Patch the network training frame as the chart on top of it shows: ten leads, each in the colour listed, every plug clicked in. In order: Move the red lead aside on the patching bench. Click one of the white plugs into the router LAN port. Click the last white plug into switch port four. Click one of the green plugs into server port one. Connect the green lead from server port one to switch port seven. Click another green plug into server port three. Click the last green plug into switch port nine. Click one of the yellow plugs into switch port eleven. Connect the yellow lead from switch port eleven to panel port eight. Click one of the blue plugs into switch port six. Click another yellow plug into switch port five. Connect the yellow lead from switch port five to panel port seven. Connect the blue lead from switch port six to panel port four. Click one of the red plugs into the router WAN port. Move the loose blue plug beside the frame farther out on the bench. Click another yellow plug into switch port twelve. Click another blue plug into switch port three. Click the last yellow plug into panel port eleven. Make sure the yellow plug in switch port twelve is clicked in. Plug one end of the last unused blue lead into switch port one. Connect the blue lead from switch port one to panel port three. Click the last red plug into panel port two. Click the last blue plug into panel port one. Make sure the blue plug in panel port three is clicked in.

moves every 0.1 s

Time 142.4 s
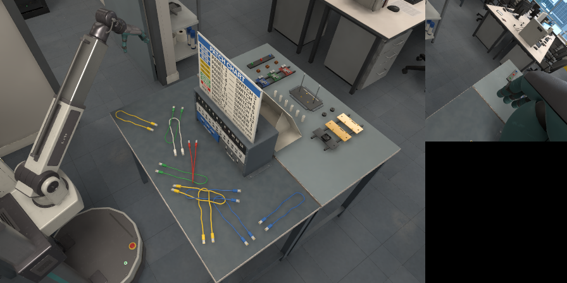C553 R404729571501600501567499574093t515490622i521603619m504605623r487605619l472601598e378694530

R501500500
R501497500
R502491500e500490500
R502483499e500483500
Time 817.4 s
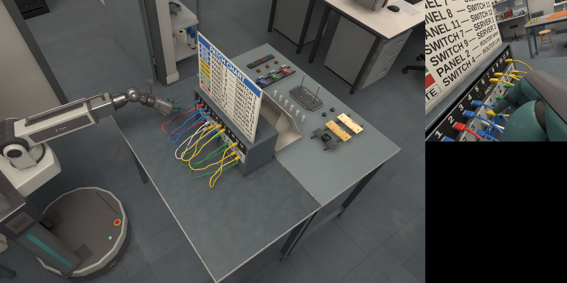C553 R456779517560559554568498426023t515519622i515577623m506536587r491531578l482532570e384758501

R461480485493488508500t500490500i500510499
R461481485493488508500
R462481486493489508500i500503500
R468483488493490507500
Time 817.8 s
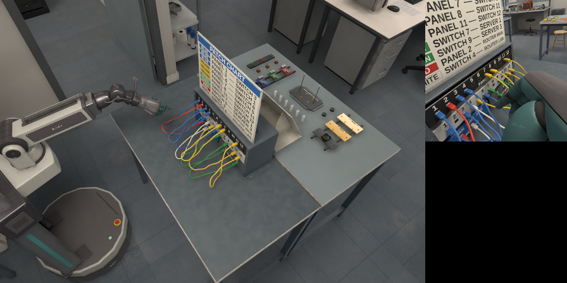C553 R438771510544570556579499439035t515511622i515585623m506536587r491531578l482532570e371746490

R481489493495493505500
R494496498
R500500500500499501500
hold
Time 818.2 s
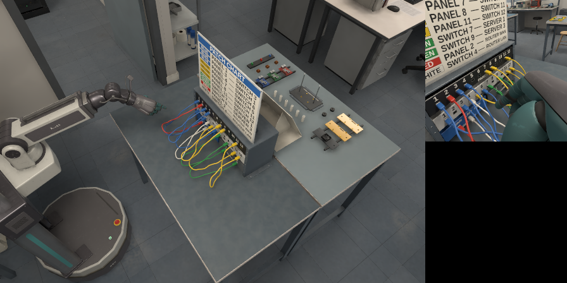C553 R434769509539573556582500442035t515511622i515585623m506536587r491531578l482532570e368742487

hold
hold
hold
hold
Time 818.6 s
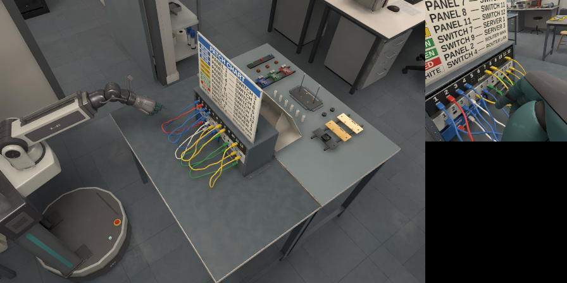C553 R434769509539573556582500442035t515511622i515585623m506536587r491531578l482532570e368742487

hold
hold
hold
hold
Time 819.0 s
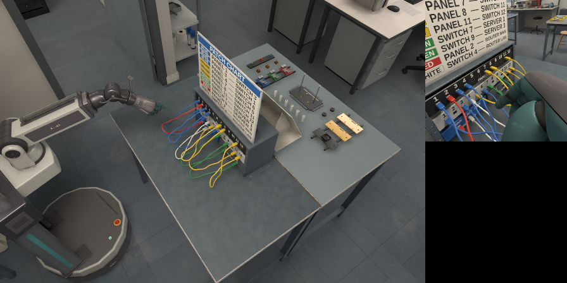C553 R434769509539573556582500442035t515511622i515585623m506536587r491531578l482532570e368742487

done
